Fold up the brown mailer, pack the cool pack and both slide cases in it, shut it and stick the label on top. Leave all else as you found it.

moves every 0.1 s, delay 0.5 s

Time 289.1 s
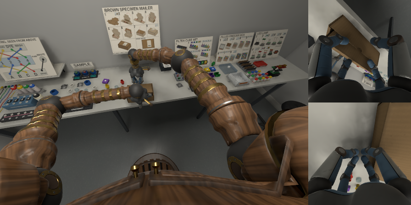C556 R459678430500600502439501421016t500483679i518501679m501519680r483499678e533575359 L470669377494587549510549413091t500556679i557500679m500446678r444499679e374608315 E492556

L501509498m500501500
hold
Lm500503501
hold
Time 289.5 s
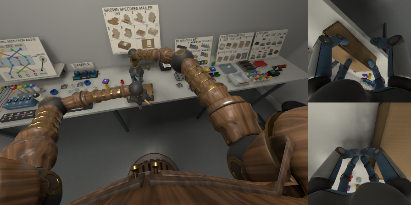C556 R460678430500600502439501421014t500483679i517500679m500517679r483499678e533575359 L470674375496591541511541410091t500556679i557500679m500446678r443500679e374609314 E492556

R505499500t500498500i501500500m500501500r498501500 L500502500t500496500i497500500r503500500
R522496504502500500500 L500492500i495500500m500504501r505500500e500493504
R541494508504500500500t500498500i502500500m500502500r498500500e540486508 L498479502t500494500r506500500e498486506
R551490507507500501500e554480508 L490469508i495500500m500505500r505500500e491481503
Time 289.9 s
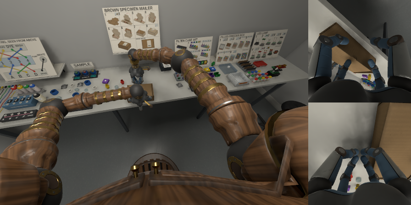C556 R459678430500600502439501421014t500483679i517500679m500517679r483499678e532575360 L470677375495590542511543410094t500556679i557500679m500443678r443500679e374611314 E492556

R551487503509499502500t500498500i502500500m500502500r498500500e558478505 L480468513t500495500i495500500m500505500r506500500
R545484498511499502500 L474473518499501500500t500496500i495500500m500505500
R540482494514499503500e552468497 L473478520499501499500t500496500i495500500m500505500r504500500
R539482493516499503500t500499500i502500500m500502500r498500500 L477483520496504498500t500496500i495500500m500505500r505500500
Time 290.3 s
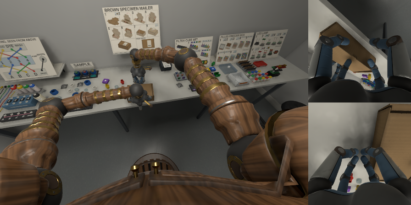C556 R466677431500600504439503421017t500482679i518500679m500518679r482500678e537574360 L470674375495591542511542410088t500553679i554500679m500446679r446500679e375610314 E492556

R541483493516499503500t500499500 L481486519493509496500t500496500i495500500m500505500r505500500
R542489496516499503500t500498500i502500500m500502500r498500500 L486488519492512494500t500495500i495500500m500505500r505500500
R542495503517499503500 L487489519491513493500t500495500i495500500m500505500r505500500
R542500511517498503500t500498500i502500500m500502500r498500500e537502489 L487490519491513493500t500495500i495500500m500505500r505500500e497490501
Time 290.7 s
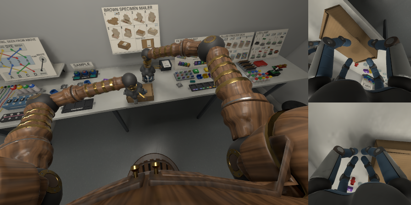C556 R485672433497598519440513421021t500480679i520500679m500520679r480500678e562562362 L460662381496592540510540409076t500547679i548500679m500451679r453500679e368602313 E492556

R543501520517498503500 L488491519491512493500t500496500i495500500m500505500r505500500e500490504
R542500527517499503500t500498500i502500500m500502500r498500500 L489491517491512494500t500495500i495500500m500505500r505500500
R540501531517499503500 L491492516491513494500t500495500i495500500m500505500r505500500
R536501535517499503500t500498500i502500500m500502500r498500500 L491493516492513494500t500495500i495500500m500505500r506500500
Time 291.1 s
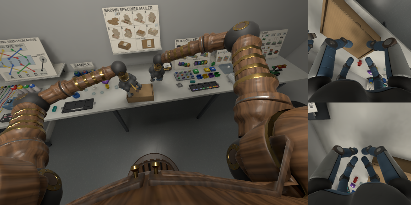C556 R503666433492590543440530426024t500478679i521500679m500522679r478500678e584548358 L453657390507595530499530405065t500541679i542500679m500457679r458500679e362597310 E492556

R532501538518499503500 L492495515491512494500t500496500i495500500m500505500r505500500
R524500540519499503500t500498500i503500500m500502500r498500500 L493496514491512493500t500495500i495500500m500505500r506500500
R517501540519499503500t500499500 L494496513491512493500t500495500i495500500m500505500r505500500
R508507537518499503500e499559493 L495497511492512494500i496500500m500505500
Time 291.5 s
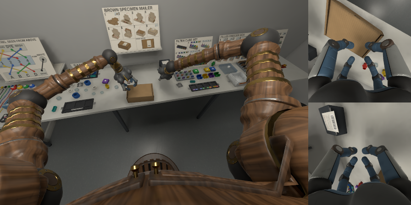C556 R521666443487576564440545434028t500476679i523500679m500524679r476500678e601551353 L448653398521597513483517403053t500535679i536500679m500463679r464500679e362593311 E492556

R501516533517499503500e489564494 L497498510492511495500t500497498i495500498m500505498r506500497
R498517525514499502500 L498499507494509496500t500499500i498500500m500502500r501500500
R499510512508500501500
Lt500501501m500500501r498500501
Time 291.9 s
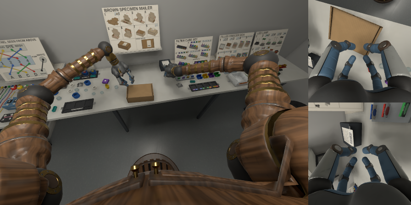C556 R532666460483557580438557446032t500474679i526500679m500525679r474500678e614569347 L445651404532594495466506406041t500529679i530500679m500469679r470500679e367592317 E492556

L499499497
L499499498500500500500
hold
L500500500
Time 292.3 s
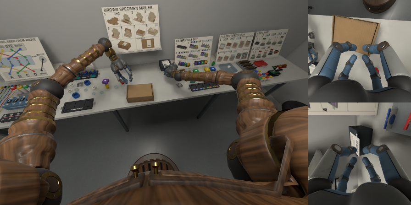C556 R533671473479539590437565457033t500474679i527500679m500526679r474500678e612592343 L444650407538590480453500412033t500526678i526500678m500473678r474500678e377590324 E492556

hold
hold
R498498499 L498499498
hold
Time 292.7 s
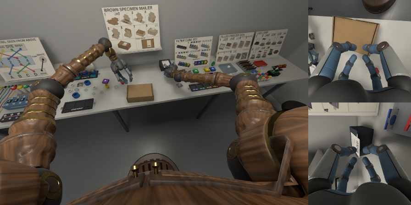C556 R533671474480538590437565459033t500474679i527500679m500526679r474500678e612595343 L444650407537590480452500412034t500527679i527500679m500473679r473500679e377590325 E492556

hold
hold
R500502506500502500500t500502500i498500500m500498500r501500500
R501504512500503500500t500502499i497500499m500497499r503500499
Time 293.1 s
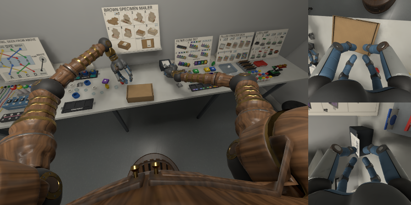C556 R533671474480538590437565459033t500474679i527500679m500526679r474500678e612596342 L444650407537591480452500412034t500527679i527500679m500473679r473500679e377590324 E492556

R499504513t500506498i492500497m500492497r508500497
R498502512t500501500i500499500m500499500r499500500
R497500510t500503499i496500498m500496498r503500499
R498499507t500498501i502500502m500503502r498500502 L500499498
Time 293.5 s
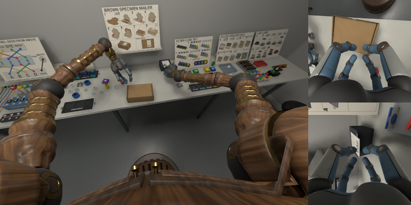C556 R533671474480538590437565459033t500474679i527500679m500526679r474500678e612596343 L444650407537591480452500412034t500527679i527500679m500473679r473500679e377590324 E492556

R499499503t500501500i498500500m500499500r502500500
Rt500504498i494500497m500494497r506500497
Rt500499501i501500501m500502501r499500501
Rt500500502i501500502m500501502r499500502
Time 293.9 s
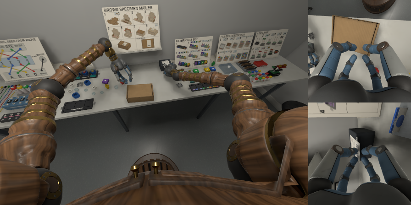C556 R532673480482538591436565460024t500478678i522500677m500522677r477500677e606597345 L444650407537591480452500412034t500527679i527500679m500473679r473500679e377590324 E492556

Rt500501502i500500503m500500503r500500503
Rt500505500i496500501m500497501r503500501
Rt500506500i494500500m500495500r505500500
R500498499t500505500i494500500m500494500r506500500
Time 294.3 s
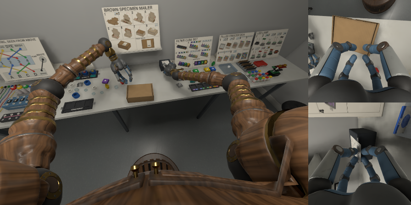C556 R532673482482538591436565460019t500480677i519500676m500519676r481500676e604598346 L444650407537591480452500412034t500527679i527500679m500473679r473500679e377590324 E492556

Rt500505500i494500500m500494500r506500500
Rt500506499i494500499m500494499r506500499
Rt500502499i493500499m500493499r507500499
Rt500500499i493500499m500498499r502500499
Rt500504498i494500497m500495497r505500497
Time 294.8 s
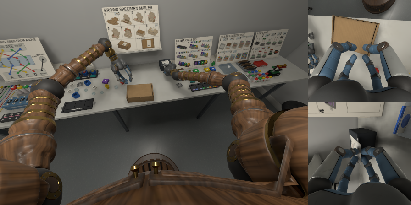C556 R532673482482538591436565460016t500483679i518500679m500519679r481500679e604598346 L444650407537591480452500412034t500527679i527500679m500473679r473500679e377590324 E492556

Rt500508496i490500493m500490493r511501493
Rt500512494i485500489m500484490r516501490
Ri484500490
Rt500510495i485500491
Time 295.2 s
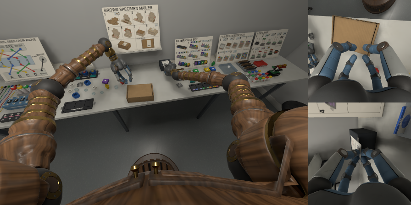C556 R532673482482538591436565460007t500487679i513500680m500513680r486500680e604598346 L444650407537591480452500412034t500527679i527500679m500473679r473500679e377590324 E492556

Rt500509495
Rr514502492
hold
R499500497
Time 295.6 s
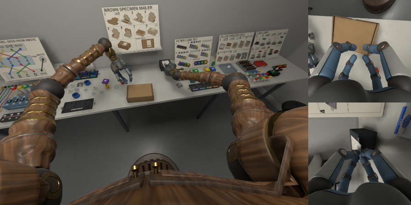C556 R532673482482537591436565460003t500488678i511500679m500511678r487499679e604598346 L444650407537591480452500412034t500527679i527500679m500473679r473500679e377590324 E492556

R500494494
R501486490
R502477483m500486492r514500492
R505470478t500507496i489500493m500489493r512500493
R506467470t500508495i487500492m500487492r513500492e522474494
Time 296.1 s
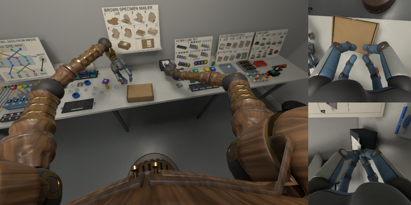C556 R532672482482537591436566461003t500489678i511500679m500511678r488499678e604598346 L444650407537591480452500412034t500527679i527500679m500473679r473500679e377590324 E492556

R507469462t500509495m500486492e526474490
R505478457e525483487
R502489454500501500500e521495486
R495494452e515503488
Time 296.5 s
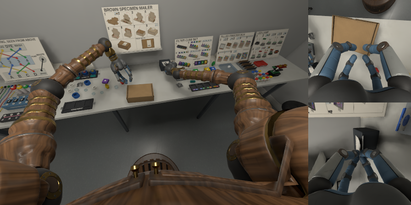C556 R533666477482537591436565460002t500489678i510500678m500511678r489500678e609593345 L444650407537590480452500412034t500527679i527500679m500473679r473500679e377590324 E492556

R487497450500501500500e509505492
R479498449500502500500e503508496
R474498450e496512500
R469498452e490514504
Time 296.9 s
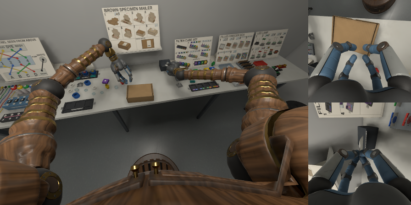C556 R535655461482538591436565460002t500489678i511500678m500511678r489500678e621583340 L444651407537590480452500412034t500527679i527500679m500473679r473500679e377590325 E492556

R467498453501502500500e485515508
R464499455e479518511
R462499457500502500500
R459499458
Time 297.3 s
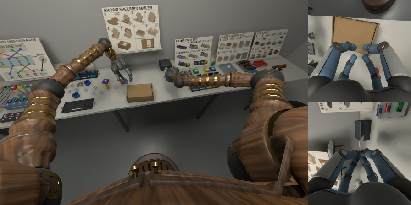C556 R529654440484538591435565462002t500489678i511500678m500511678r489500678e627584335 L444650408537590480452500412034t500527679i527500679m500473679r473500679e377590325 E492556

R458499460
R458499464500502500500
R458500468
R455502471e453519516
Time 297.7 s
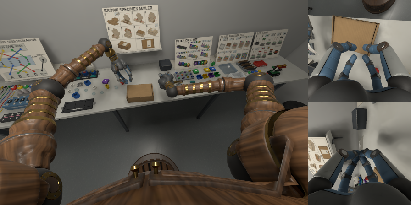C556 R515654420486537592434565463002t500489678i511500678m500511678r489499678e623590337 L444651408537591480452500412034t500527679i527500679m500473679r473500679e377590325 E492556

R453504473t500507496i489500494m500489494r511500494
R451507476t500506497i491500495m500491495r509501495
R454508480
R471505488
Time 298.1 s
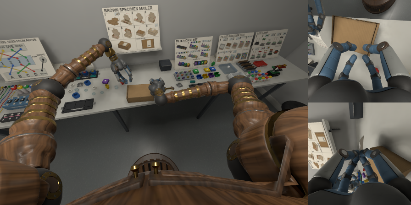C556 R498654404488538592433565464002t500489678i511500678m500511678r489499678e609600343 L444651408537591480452500412034t500527679i527500679m500473679r473500679e378590325 E492556

hold
R501499499
hold
hold
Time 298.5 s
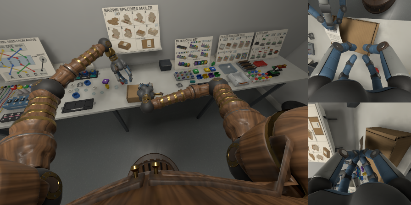C556 R477656393488538592433565465002t500489678i511500679m500511678r489500678e588609348 L444651408537591480452500412034t500527679i527500679m500473679r473500679e378590325 E492556

hold
R501500499
hold
hold
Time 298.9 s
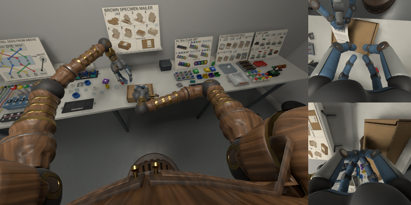C556 R472657391488538592433565465002t500489678i511500679m500511678r489500678e580612349 L444650408537590480452500412034t500527679i527500679m500473679r473500679e378590325 E492556

hold
R500507499
R499514499
R498517499
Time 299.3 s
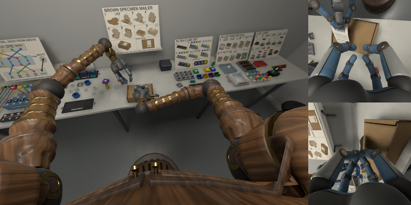C556 R473657391488538592433565465002t500489678i511500679m500511678r489500678e581612349 L444651408537590480452500412034t500527679i527500679m500473679r473500679e378590325 E492556

R498515499 L504500499
R500509499 L522503501e515500509
R501503499 L542506504e527502515
R502500499500500500500 L550510504500499501500e532503517
L547513504e531504515
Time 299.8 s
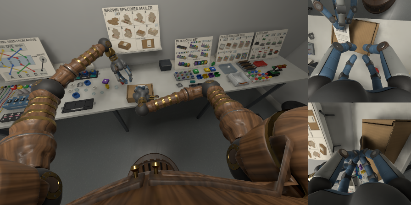C556 R472661391488538592433565465002t500489678i511500679m500511678r489500678e580614348 L444650408537590480452500412034t500527679i527500679m500473679r473500679e378590325 E492556

L539516503
L531519501
L521521500
L513521500
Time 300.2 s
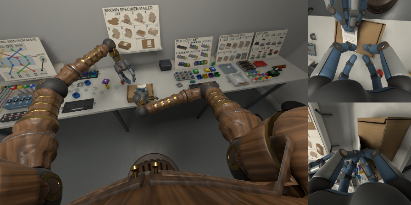C556 R472665391488538592433565465002t500489678i511500679m500511678r489500678e580616348 L453652409538590480452500412034t500527679i526500679m500473679r473500679e383590328 E492556

L506519499
L502514498
L500507498
hold
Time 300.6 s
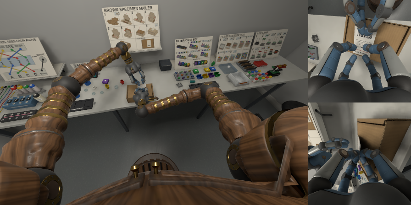C556 R472665391488538592433565465002t500489678i511500679m500511678r489500678e579616348 L470659410537591479453499412034t500527679i526500679m500473679r473500679e394593333 E492556

L500502499r495500503
Lt500502501r494500503
Rt500505497i494501496m500493496r507500496 Lr493500503
Rt500502499i498500499m500498499r502500499 Lr492500504
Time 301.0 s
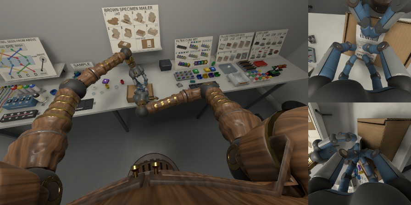C556 R472665391488538592433565465002t500489678i511500679m500511678r489500678e579616348 L473667411537591480453499412033t500526679i526500679m500473679r476500677e397597333 E492556

Rt500499500i501500500m500501500r499500500 Lt500503501r491500504
Rt500498500i501500500m500501500r499500500
Rt500498500i502500500m500502500r498500500 Lr490499505
Rt500498500i503500500m500502500r498500500 Lr489499505
